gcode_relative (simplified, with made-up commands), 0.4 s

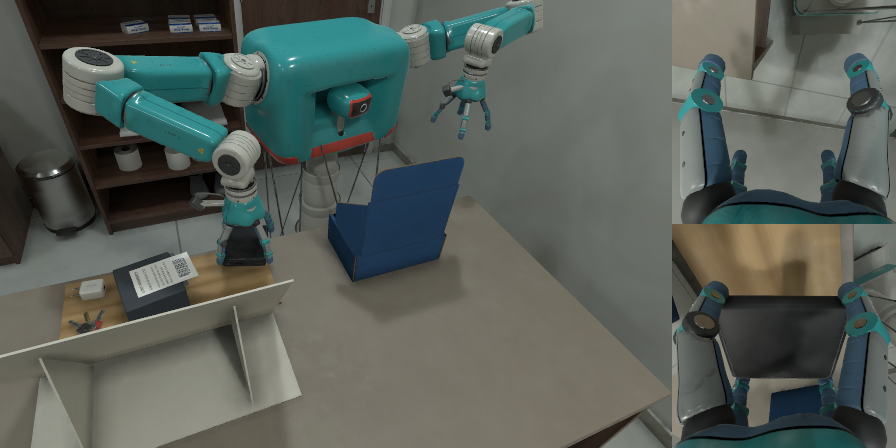R 342 -404 922, 1 0 -100, -28 96 0, 122, tips 0 -69 124, 68 0 124, 0 66 125, -66 0 125. L 301 252 1027, 0 0 -100, -72 -70 0, 126, tips 0 73 123, 72 0 123, 0 -73 123, -73 0 123. Base. Camera 954 -630 1531, -61 45 -65, 55 83 6

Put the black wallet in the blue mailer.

T1 G91 G1 X-22.5 Y86.7 Z13.7 A-0.1 B0.1 C-16.8 S107.7
T1 M100 (thumb) 1.0 1.1 0.4
T1 M100 (index) -0.1 -1.0 0.0
T1 M100 (ring) 0.0 -1.0 0.0
